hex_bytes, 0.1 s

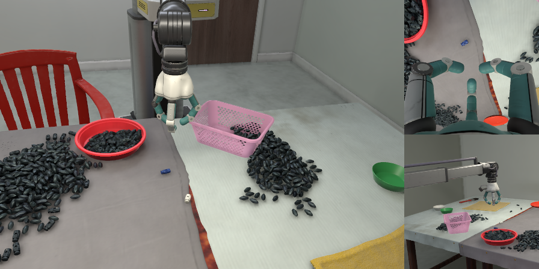R -50 451 752, 0 100 0, 82 0 -57, 29, tips 0 -23 133, 19 11 133, -19 11 133. Camera 613, 2 53 85, 100 -5 0

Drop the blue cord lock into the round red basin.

800800880800800800CB9800800800800800800800800800
